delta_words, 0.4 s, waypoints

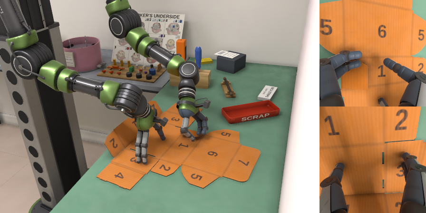R -60 680 940, 12 99 -9, -48 -2 -88, 126, tips 0 -77 144, 12 74 147, -12 75 146. L 102 668 971, 26 90 -35, -56 -16 -82, 45, tips 0 31 129, 12 -30 131, -12 -32 131. Base. Camera 696, -2 48 88, 100 5 0

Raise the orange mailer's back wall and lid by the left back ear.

R left 4 down 15 away 2 tipnear 2 cw 1 tipleft 2 close 6t500507503i500500500m500488504 L right 43 up 13 away 18 tipnear 5 cw 1 tipright 6 open 1t500500500i500500500m500502500 B500500499
